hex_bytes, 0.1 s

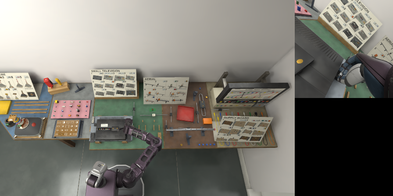R -157 1612 516, -2 100 1, -1 -1 100, 11, tips 12 28 105, 20 53 106, 5 51 105, -8 34 52, -18 34 47. Base. Camera 2472, 1 90 43, 100 -1 0

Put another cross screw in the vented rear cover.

800800800800800800D3C8008008008008008008008008008007FF812800800800800800800
